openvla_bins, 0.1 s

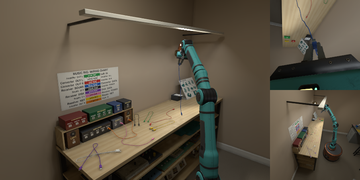R 444 -265 1680, -7 62 79, -99 -12 1, 15. Camera 733, -1 -97 -24

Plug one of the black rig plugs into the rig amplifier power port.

127 145 128 120 132 133 0
